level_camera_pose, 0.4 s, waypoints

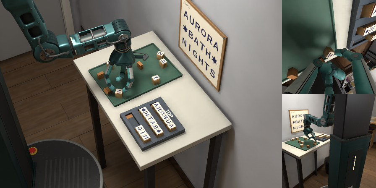R -112 1312 1213, -13 87 -47, -22 -49 -84, 39, tips 0 30 107, 23 13 152, -23 13 153. Base. Camera 1357, -2 74 67, 100 2 0
R472828553487587453478451416039t500500500i500500500m500500500 B500500500

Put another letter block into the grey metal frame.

R472832554488587453479451415040i501500501
